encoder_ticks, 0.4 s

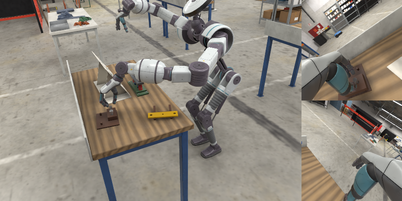R joints 170 75 -115 116 -107 115 -81, 591 -517 334, 1 1 -100, 31 -95 -1, 119, tips 21 -14 152, 30 130 154, 6 130 155. L joints 114 45 -80 83 62 -66 41, 927 271 96, 0 0 -100, -100 0 0, 25, tips 21 -35 153, 34 -80 155, 9 -81 155. Torso joints 396. Base. Camera 1108 1621 894, -27 -81 -52, -93 36 -8
3978,2903,744,3363,835,3361,1125,119,21,-14,152,30,130,154,6,130,155,3345,2565,1139,2992,2750,1297,2509,25,21,-35,153,34,-80,155,9,-81,155,396,0,0,2048

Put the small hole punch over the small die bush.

3978,2903,744,3363,835,3361,1125,119,21,-14,152,30,130,154,6,130,155,3325,2567,1138,2998,2727,1313,2526,25,21,-35,153,33,-80,154,9,-81,155,396,0,0,2048
